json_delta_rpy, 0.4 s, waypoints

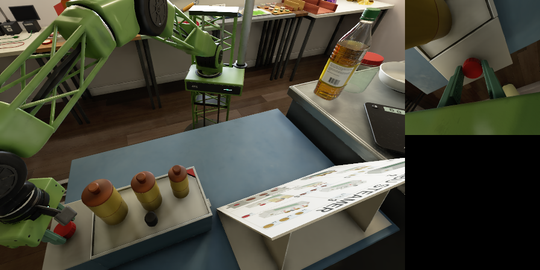R 1089 -158 1047, 0 0 -100, 97 26 0, 38. Base. Camera 1161 183 1508, -68 -14 -72, -20 98 -1

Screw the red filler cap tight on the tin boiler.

{"arm": {"position": {"x": 0.4, "y": 0.1, "z": -1.1}, "rotation": {"roll": -0.1, "pitch": 0.3, "yaw": -38.0}, "grip": 0.31}, "base": {"forward": 0.0, "left": -0.2, "turn_left": 0.0}}
